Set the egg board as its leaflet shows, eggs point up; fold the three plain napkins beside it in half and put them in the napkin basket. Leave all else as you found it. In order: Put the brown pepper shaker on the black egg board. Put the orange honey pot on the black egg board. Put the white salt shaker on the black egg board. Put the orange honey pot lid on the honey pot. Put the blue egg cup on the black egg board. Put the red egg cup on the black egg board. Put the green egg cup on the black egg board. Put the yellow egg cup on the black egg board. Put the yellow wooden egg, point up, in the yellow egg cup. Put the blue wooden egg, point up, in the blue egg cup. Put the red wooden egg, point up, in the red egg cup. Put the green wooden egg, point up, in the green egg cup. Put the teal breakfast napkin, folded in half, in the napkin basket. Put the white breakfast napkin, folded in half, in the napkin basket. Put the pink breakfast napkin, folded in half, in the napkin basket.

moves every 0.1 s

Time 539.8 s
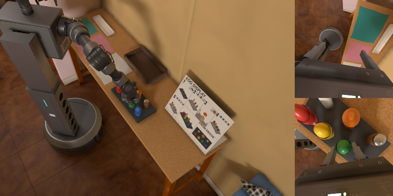C555 R474853491501594534600500496049e438733474 L317785653500600500583500556110e261685649

R500499500500500500505
R500498500
hold
hold
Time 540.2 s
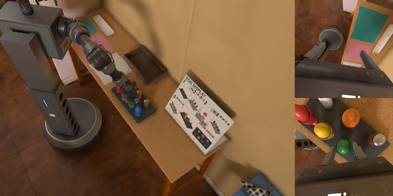C555 R474853491501594534600500496054e438732474 L317785653500600500583500556110e261685649

hold
R500494499 L500501501
R500487498 L501502503500500500497
R499476499 L501503506
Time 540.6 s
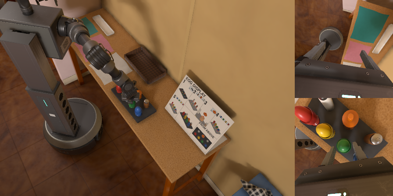C555 R474850490501594534600500496054e437730474 L317786653500600500583500556110e261685649

R499470503 L501505509500500500494
R500474516499498500500 L502506512
R501484532497496500500 L503507513
R503494545496495500500 L505507514
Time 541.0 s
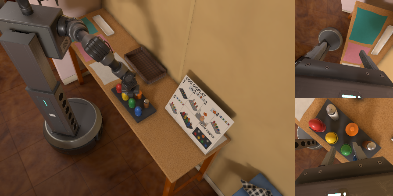C555 R474840499500595531600500499054e438720478 L318789658500600500583500556104e262687651

R503499552496494500500 L505507514500500500495
R503501553496494499500 L504507513
R502501552496494499500 L504507513500500500497
R501500552496495500500 L503507513
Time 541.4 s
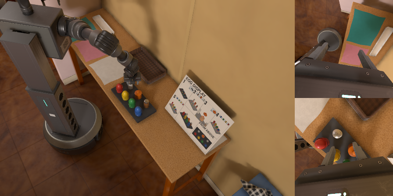C555 R475840522499597525600499508054e448717487 L320792664500600500583500556096e265691654

R501500552496495500500 L503507512500500500497
R502500553496494500500 L504506513
R503501554496494500500 L504507513500500500497
R502501554495494499500 L504507513
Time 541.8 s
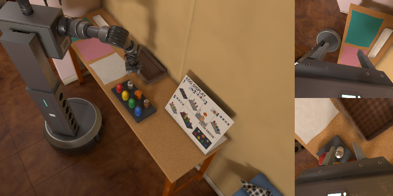C555 R476840542497598519599500516054e461719499 L321794669500600500583500556090e267694656

R500500552495494499500 L503507513501500500497
R495500552496494499500e525518530 L503507514
R491500551497495499500e523523529 L503507513500500500497
R486500551497495499500 L504506513
